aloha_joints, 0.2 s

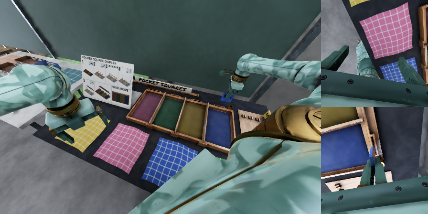R joints 95 99 -106 81 118 -87 -27, 292 -670 932, -1 0 -100, 57 -82 0, 5. L joints 99 22 -92 102 127 -108 114, 440 52 1032, 0 0 -100, 0 -100 0, 110. Torso joints 351. Base. Head -35 48. Camera 126 -46 1385, 55 -38 -74, -58 -82 0
[1.732, 0.380, -1.601, 1.773, 2.217, -1.882, 1.994, 1.00, 1.666, 1.720, -1.856, 1.406, 2.063, -1.523, -0.477, 0.05, 0.351, 0.000, 0.000, 0.000, -0.613, 0.839]

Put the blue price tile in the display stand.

[1.732, 0.380, -1.601, 1.773, 2.217, -1.882, 1.993, 1.00, 1.663, 1.716, -1.861, 1.405, 2.062, -1.513, -0.477, 0.00, 0.351, 0.000, 0.000, 0.000, -0.613, 0.839]
